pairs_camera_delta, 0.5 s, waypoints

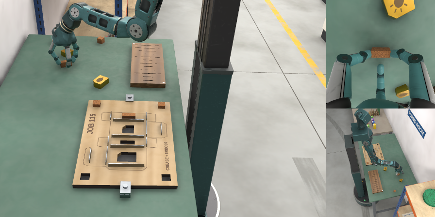R -404 -193 1623, -6 80 59, 99 10 -4, 42, tips 0 -33 152, 29 17 152, -19 11 149. Base. Camera 853, 6 -81 -59

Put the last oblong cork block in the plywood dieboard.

position x=+2 y=-16 z=-12 rotation rx=-0.1 ry=+0.0 rz=-0.1 grip=-16 thumb thumb_x=+0 thumb_y=+8 thumb_z=-2 index index_x=-11 index_y=-7 index_z=-3 middle middle_x=+1 middle_y=-1 middle_z=+0 | base forward=+0 left=+0 turn_left=+0.0
